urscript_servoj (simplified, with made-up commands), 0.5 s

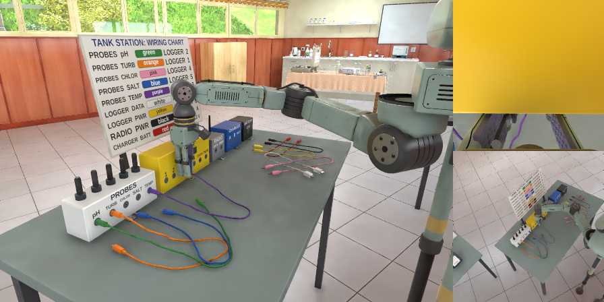R joints 40 96 -84 83 95 -96 43, 805 16 52, 0 0 -100, 0 -100 0, 23. Torso joints 618. Base. Camera 275 750 436, 44 -83 -34, -89 -47 0
servoj([0.7046, 1.6717, -1.4736, 1.4549, 1.6598, -1.6793, 0.7567])
rq_move(206)
set_torso([0.618])
set_base([0.000, 0.000, 0.0000])

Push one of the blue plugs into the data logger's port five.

servoj([0.7178, 1.6888, -1.4471, 1.4931, 1.6797, -1.7035, 0.7867])
rq_move(202)
